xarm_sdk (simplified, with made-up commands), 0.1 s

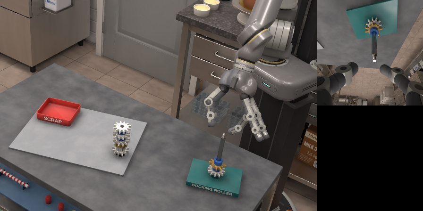R 519 217 222, 44 18 -88, -37 93 0, 42, tips 0 -36 176, 30 125 157, 0 29 178, -30 121 160. Camera 1533 1015 1154, -56 -60 -57, -78 62 10
arm.set_servo_cartesian([519.5, 216.6, 222.3, 179.9, 28.3, -158.1])
arm.set_gripper_position(234)
arm.move_thumb(0.0, -35.7, 175.8)
arm.move_index(30.3, 124.9, 156.9)
arm.move_middle(0.0, 29.5, 177.6)
arm.move_ring(-30.3, 120.8, 160.4)

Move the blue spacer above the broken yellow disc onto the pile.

arm.set_servo_cartesian([514.9, 224.0, 180.2, 179.9, 28.2, -158.0])
arm.set_gripper_position(219)
arm.move_thumb(0.0, -32.9, 175.3)
arm.move_index(30.3, 124.2, 156.6)
arm.move_middle(0.0, 30.2, 178.0)
arm.move_ring(-30.3, 124.8, 157.0)
